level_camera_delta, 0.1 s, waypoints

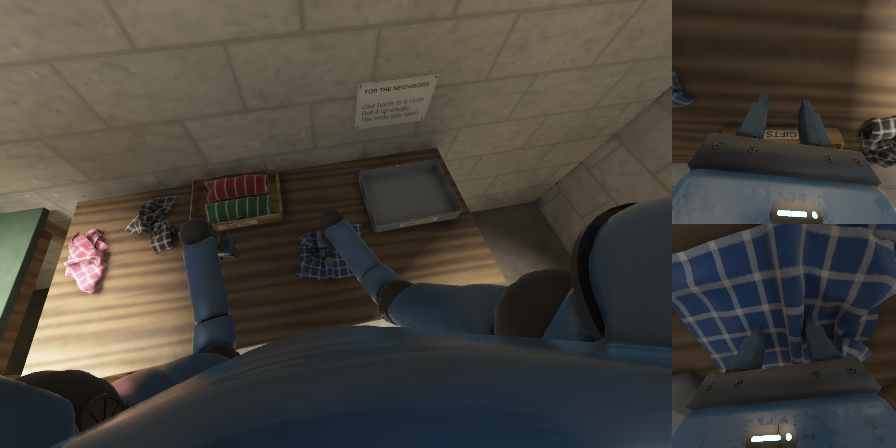R -15 914 386, 0 100 0, -99 0 -15, 55. L -353 811 326, -2 99 13, -100 -2 -2, 43. Base. Camera 928, 0 88 48, 100 0 0

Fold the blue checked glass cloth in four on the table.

R500502499501500500500 L501501501500499500500 B501501500
